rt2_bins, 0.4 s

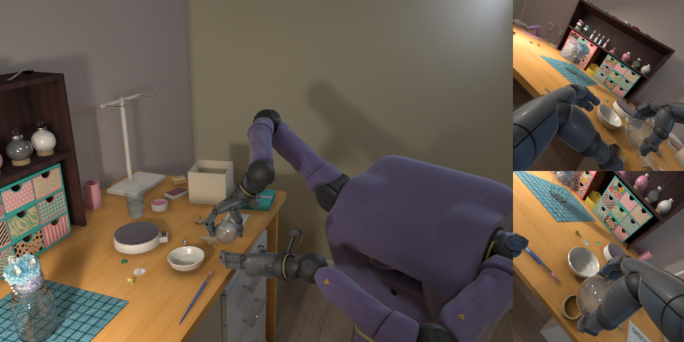R 520 -374 93, 0 0 -100, 63 -78 0, 61, tips 17 1 106, 26 77 107, 7 77 107. L 557 -257 94, -28 -92 -26, -96 29 0, 83, tips 17 11 104, 26 -92 107, 7 -92 107. Camera 1178 470 682, -63 -69 -36, -74 67 0

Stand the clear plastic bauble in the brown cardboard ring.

0 129 133 108 127 129 131 112 128 128 128 128 128 128 128 128 128 128 128 128 128 128 128 0 128 128 128 128 128 128 128 128 128
